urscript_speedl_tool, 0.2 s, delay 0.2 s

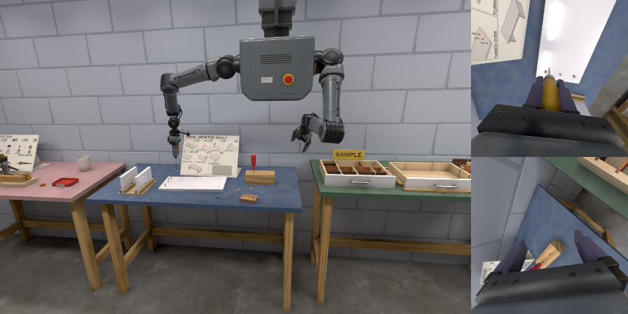R 378 485 1635, -12 84 53, 55 50 -66, 94. L -420 546 1736, -5 100 -4, -9 -4 -100, 27. Base. Camera 748, -1 32 95, 100 4 0

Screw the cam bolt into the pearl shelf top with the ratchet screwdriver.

speedl(in_tool([0.000, 0.000, 0.000, 0.00, 0.00, 0.00]), a=5) # right
rq_move(0) # right
speedl(in_tool([-0.050, 0.048, 0.019, 0.05, 0.04, -0.50]), a=5) # left
rq_move(254) # left
set_base([0.000, 0.000, 0.00])
